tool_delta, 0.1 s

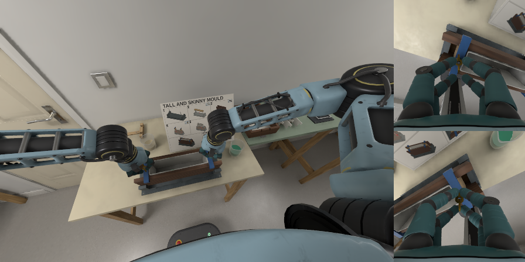R 57 484 286, -4 98 19, 96 9 -26, 0, tips 19 -8 131, 19 7 131, -19 8 131, -19 -7 131. L -212 478 222, -4 98 19, 85 -7 53, 8, tips 19 12 131, 19 -12 131, -19 -12 131, -19 12 131. Base. Head -13 50. Camera 1571, 0 77 64, 100 0 0

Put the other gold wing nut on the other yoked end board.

R500500503500500500500t500507497i500486493m500488495r500513494 L500500500500500500499t500500500i500500500m500500500r500500500 B500500500 E500500
